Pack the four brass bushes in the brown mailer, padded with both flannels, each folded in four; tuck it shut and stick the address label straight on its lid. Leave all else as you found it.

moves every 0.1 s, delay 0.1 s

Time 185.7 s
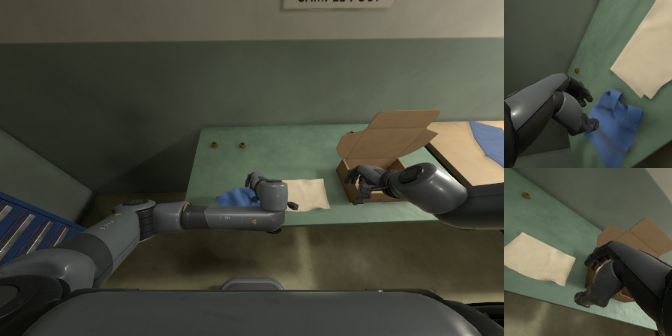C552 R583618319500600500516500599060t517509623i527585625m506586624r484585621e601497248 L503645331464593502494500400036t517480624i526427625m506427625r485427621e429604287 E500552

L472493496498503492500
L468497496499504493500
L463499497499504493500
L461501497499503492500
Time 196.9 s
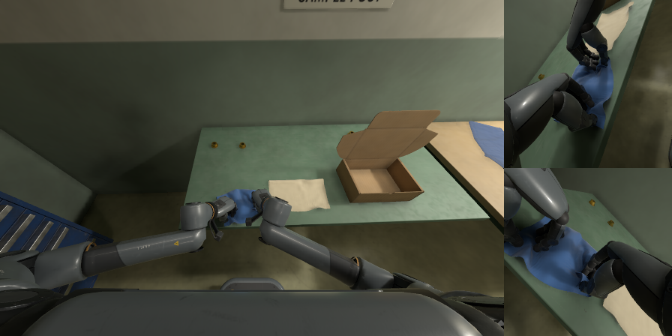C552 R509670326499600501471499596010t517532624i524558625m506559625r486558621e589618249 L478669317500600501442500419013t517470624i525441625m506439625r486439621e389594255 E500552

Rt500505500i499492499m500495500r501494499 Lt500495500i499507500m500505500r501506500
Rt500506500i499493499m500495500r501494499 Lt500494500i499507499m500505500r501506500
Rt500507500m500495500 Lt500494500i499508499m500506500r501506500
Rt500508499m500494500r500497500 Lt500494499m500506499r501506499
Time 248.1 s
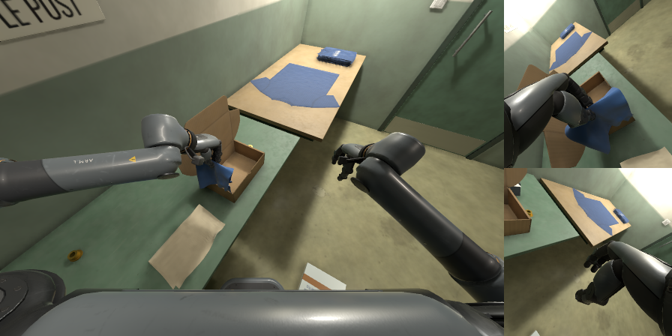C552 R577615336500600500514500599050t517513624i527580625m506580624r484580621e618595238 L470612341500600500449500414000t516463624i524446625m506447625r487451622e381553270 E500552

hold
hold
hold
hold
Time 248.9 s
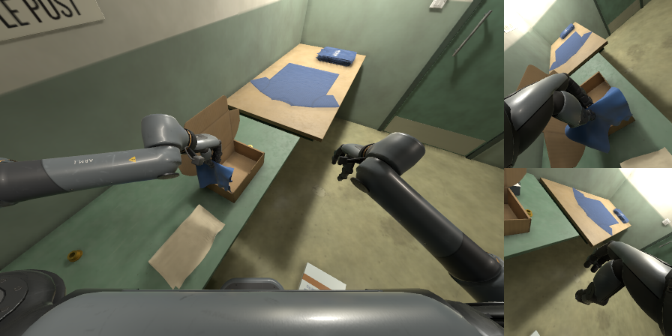C552 R577616336500600500514500599050t517513624i527580625m506580624r484580621e618595238 L469612340500600500449500414000t516463624i524446625m506447625r487451622e381553269 E500552

hold
hold
hold
hold
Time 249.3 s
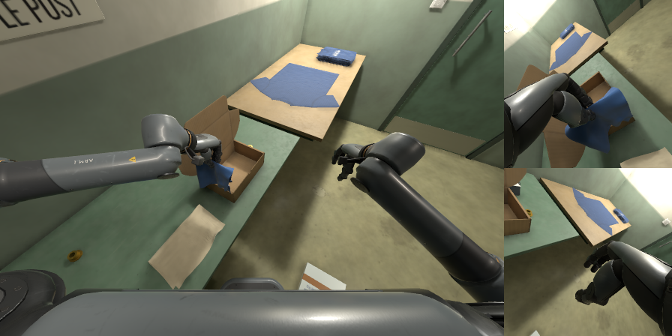C552 R577616336500600500514500599050t517513624i527580625m506580624r484580621e618595238 L469612340500600500449500414000t516463624i524446625m506447625r487451622e381553270 E500552

hold
hold
hold
hold
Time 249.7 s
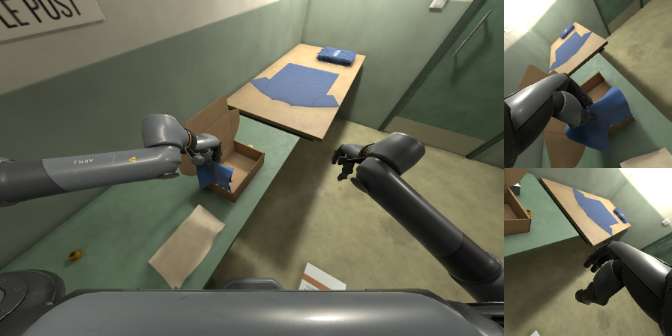C552 R577616336500600500514500599050t517513624i527580625m506580624r484580621e618595238 L469612340500600500449500414000t516463624i524446625m506447625r487451622e381553270 E500552

hold
L501503506
L502506512
L503507515
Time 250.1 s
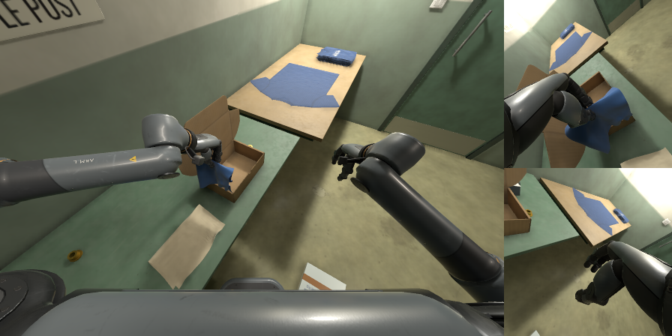C552 R577616336500600500514500599050t517513624i527580625m506580624r484580621e618595238 L470612341500600500449500414000t516463624i524446625m506447625r487451622e382553270 E500552

L504508517500501500500
L504509518
L504511520
L504513521
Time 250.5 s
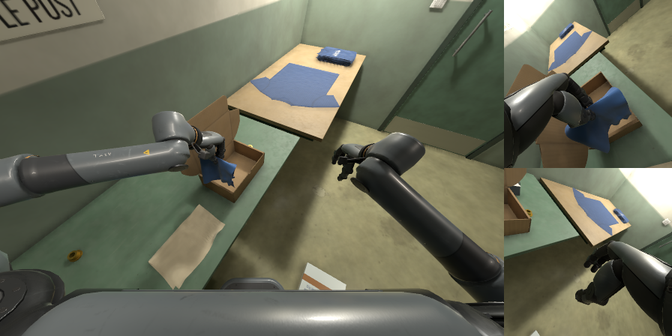C552 R577616336500600500514500599050t517513624i527580625m506580624r484580621e618595238 L471616349500600500448500414000t516463624i524446625m506447625r487451622e385558275 E500552

L504515520501501500500
L504519516
L503523512
L501524508
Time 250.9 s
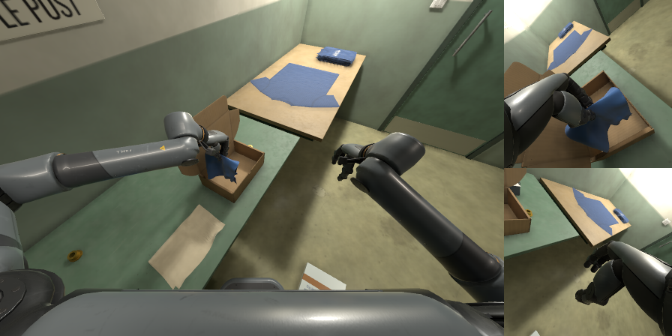C552 R577616336500600500514500599050t517513624i527580625m506580624r484580621e618595238 L473623357500600500448500415000t516463624i524446625m506447625r487451622e389563281 E500552

L500523504
L501521502
L501520501
L500518501e504507502
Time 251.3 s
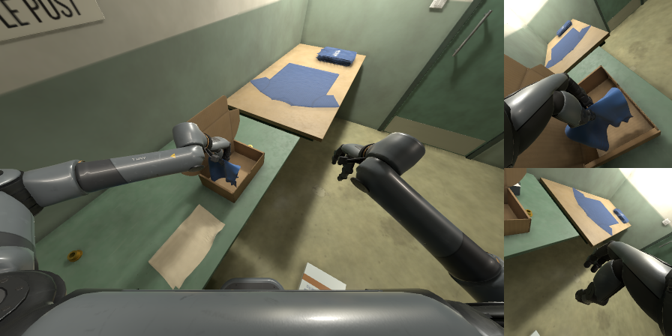C552 R577616336500600500514500599050t517513624i527580625m506580624r484580621e618595238 L473633360500600500448500415000t516463624i524446625m506447625r487451622e391569282 E500552

L500514502
L501508501
hold
hold
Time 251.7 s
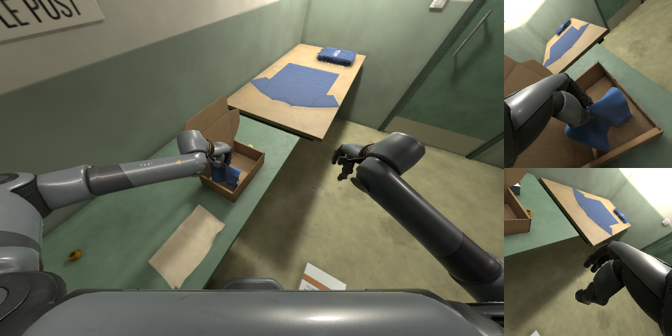C552 R577616336500600500514500599050t517513624i527580625m506580624r484580621e618595238 L474639360500600500448500415000t516463624i524446625m506447625r487451622e393572283 E500552

hold
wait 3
L500504501
L500508502
L501509503
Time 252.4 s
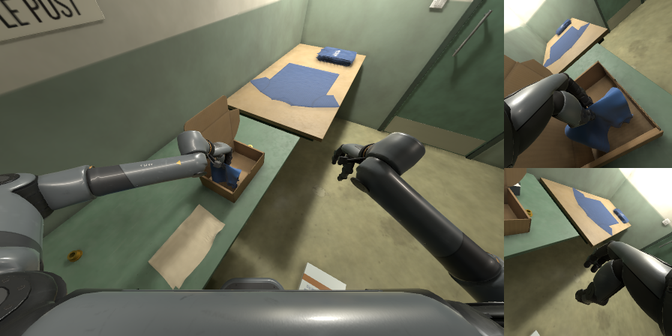C552 R577616336500600500514500599050t517513624i527580625m506580624r484580621e618595238 L474640360500600500448500415000t516463624i524446625m506447625r487451622e393572283 E500552

L502509503
L502509505
L503507507
L505506509
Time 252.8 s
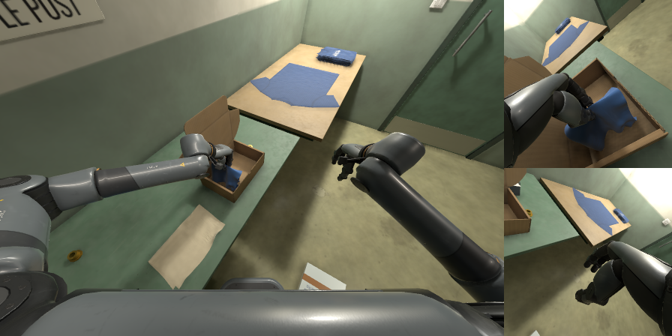C552 R577616336500600500514500599050t517513624i527580625m506580624r484580621e618595238 L474644362500600500448500415000t516463624i524446625m506447625r487451622e395575284 E500552

L506505510
L507505510
L507504511
L508504512
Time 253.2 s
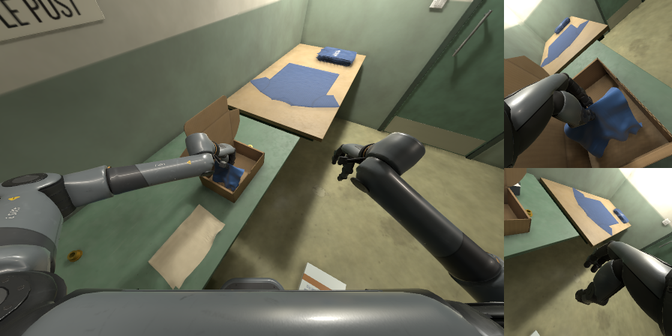C552 R577616336500600500514500599050t517513624i527580625m506580624r484580621e618595238 L477647366500600500448500415000t516463624i524446625m506447625r487451622e398577287 E500552

L508505513
L508506513499500501500
L508506513
L509506513
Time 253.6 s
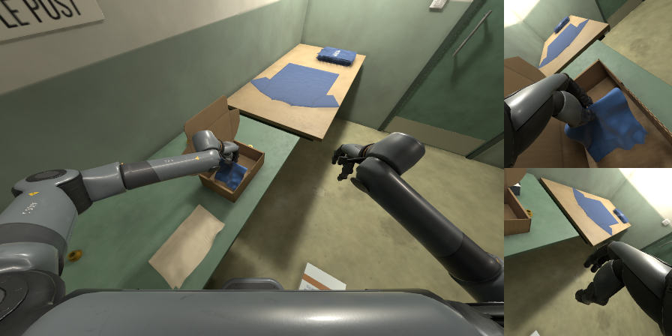C552 R577616336500600500514500599050t517513624i527580625m506580624r484580621e618595238 L480649372500600499448499415000t516463624i524446625m506447625r487451622e404579291 E500552

L508507513499500500500
L508507513499500501500
L508507513
L508508512
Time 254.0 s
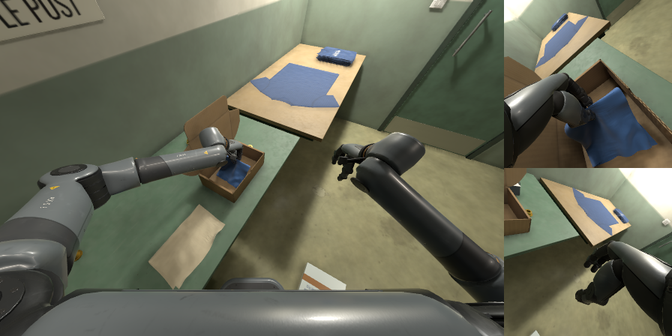C552 R577616336500600500514500599050t517513624i527580625m506580624r484580621e618595238 L484652378499600498448497415000t516463624i524446625m506447625r487451622e411580295 E500552

L507508512499500500500
L506509511499500501500
L506510509499500501500
L505510508499500501500
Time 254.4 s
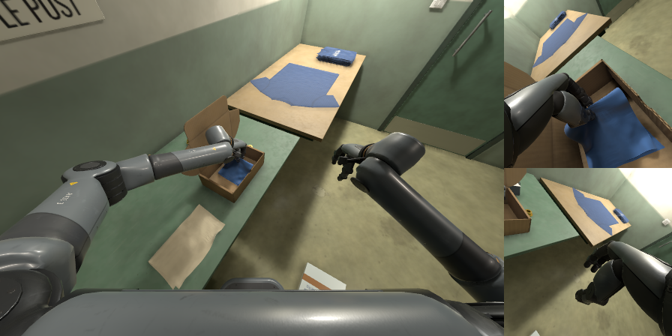C552 R577616336500600500514500599050t517513624i527580625m506580624r484580621e618595238 L487656383498600496448496415000t516463624i524446625m506447625r487451622e418581299 E500552

L504509507499500501500
L504508507499500501500
L504508507e514499506
L504508506499500501500
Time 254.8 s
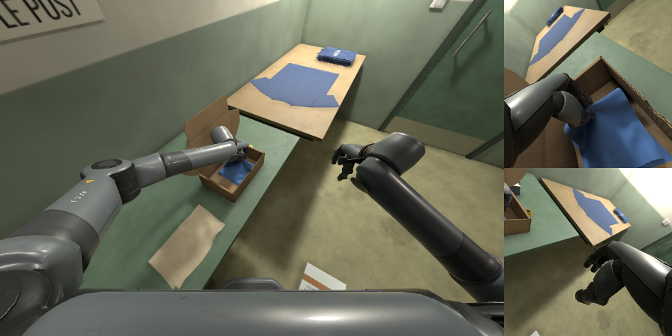C552 R577616336500600500514500599050t517513624i527580625m506580624r484580621e618595238 L489660386496600494448493415000t516463624i524446625m506447625r487451622e424583301 E500552

L504508505
L504507505
L502506505499500500500
L501504503
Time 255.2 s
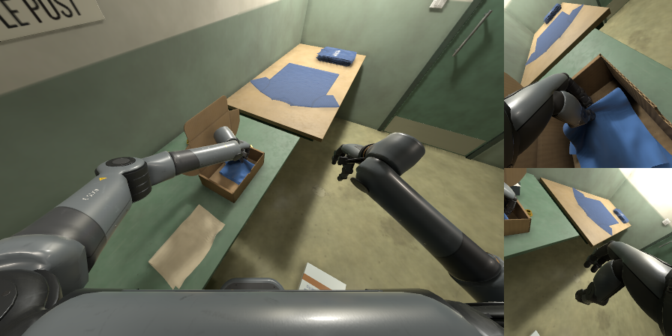C552 R577616336500600500514500599050t517513624i527580625m506580624r484580621e618595238 L490664388495600493448492415000t516463624i524446625m506447625r487451622e430583303 E500552

hold
hold
hold
hold
L500494499501500500500
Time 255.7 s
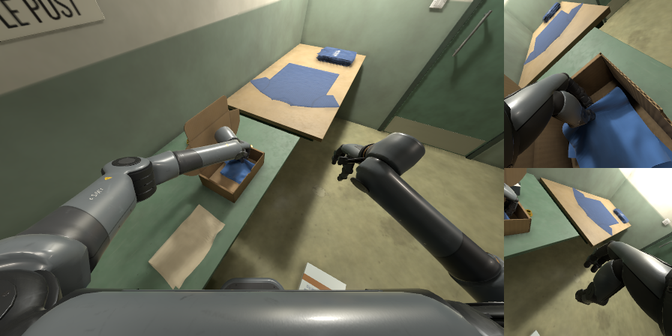C552 R577616336500600500514500599050t517513624i527580625m506580624r484580621e618595238 L491665389496600492448491415000t516463624i524446625m506447625r487451622e432583303 E500552

L499488497
L499484495502500499500
L499483495
L498482494502500499500
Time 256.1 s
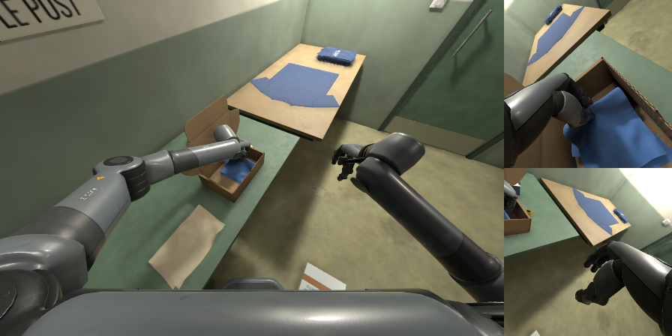C552 R577616336500600500514500599050t517513624i527580625m506580624r484580621e618595238 L490661388496600494448493415000t516463624i524446625m506447625r487451622e428582302 E500552

L498480493502500499500
L497478492501500499500
L496477491501500499500
L495477490501500499500
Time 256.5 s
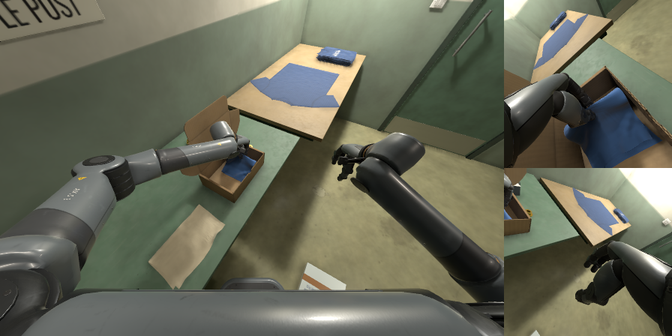C552 R577616336500600500514500599050t517513624i527580625m506580624r484580621e618595238 L490652385497600497448496415000t516463624i524446625m506447625r487451622e420579301 E500552

L495478490501500499500
L495478491e484488496
L495481491e485487496
L496483491500500499500
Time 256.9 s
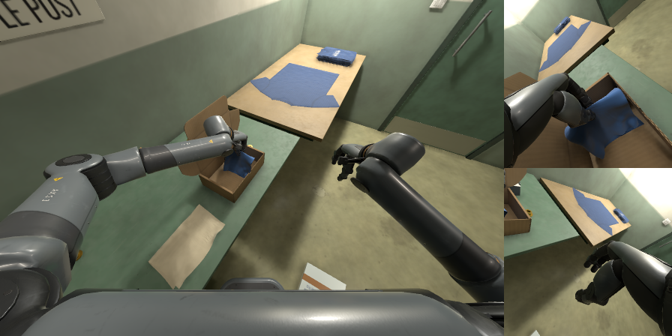C552 R577616336500600500514500599050t517513624i527580625m506580624r484580621e618595238 L487642381499600499448498415000t516463624i524446625m506447625r487451622e413575299 E500552

L496484492501500499500
L496486493
L497488494
L498492497
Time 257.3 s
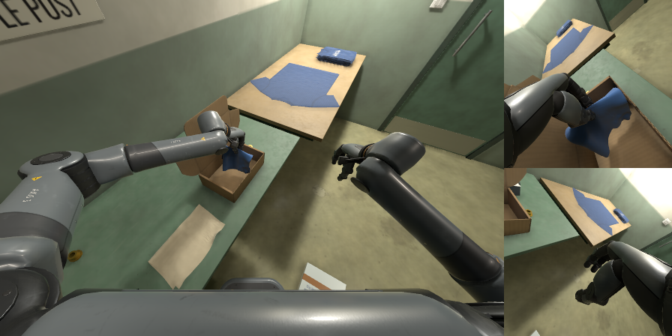C552 R577616336500600500514500599050t517513624i527580625m506580624r484580621e618595238 L486635378499600500448500415000t516463624i524446625m506447625r487451622e407572296 E500552

L499497499
hold
hold
hold
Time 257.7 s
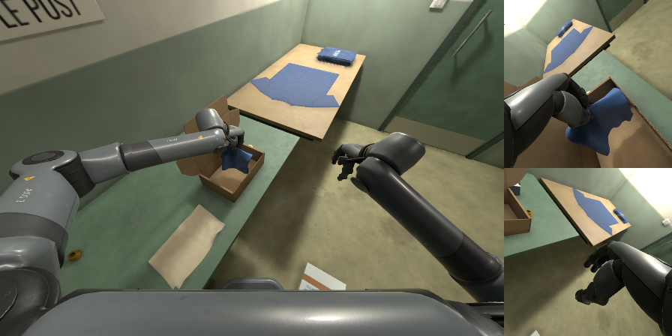C552 R577616336500600500514500599050t517513624i527580625m506580624r484580621e618595238 L485633377499600500448500415000t516463624i524446625m506447625r487451622e406571296 E500552

hold
hold
hold
hold
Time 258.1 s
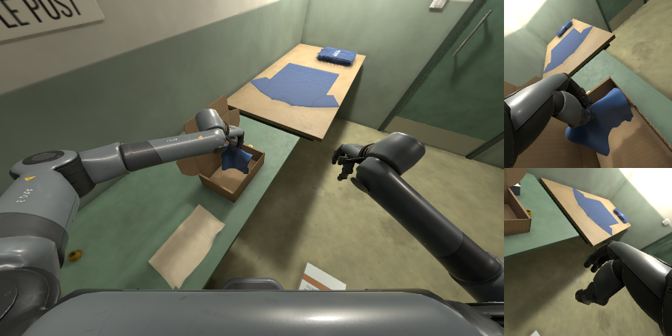C552 R577616336500600500514500599050t517513624i527580625m506580624r484580621e618595238 L485633377499600500448500415000t516463624i524446625m506447625r487451622e406571296 E500552

hold
hold
hold
hold
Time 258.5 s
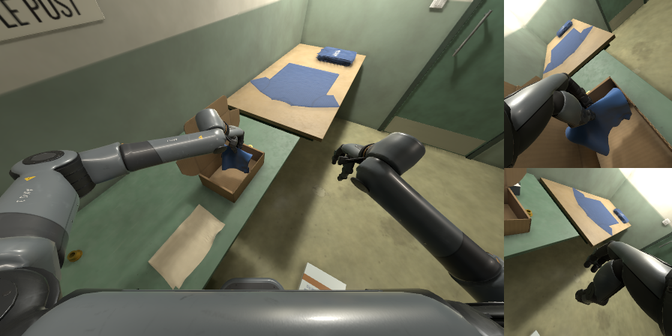C552 R577616336500600500514500599050t517513624i527580625m506580624r484580621e618595238 L485633377499600500448500415000t516463624i524446625m506447625r487451622e406571296 E500552

hold
hold
hold
hold
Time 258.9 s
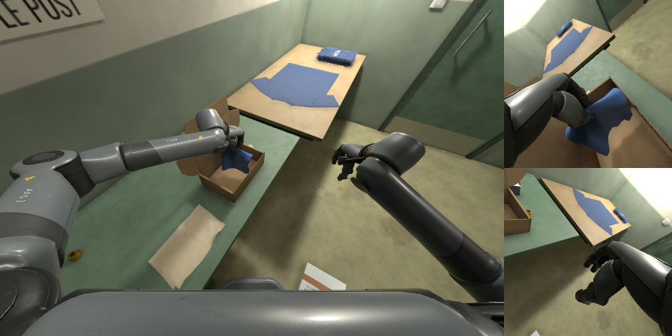C552 R577616336500600500514500599050t517513624i527580625m506580624r484580621e618595238 L485633377499600500448500415000t516463624i524446625m506447625r487451622e406571296 E500552

hold
hold
hold
L497496495
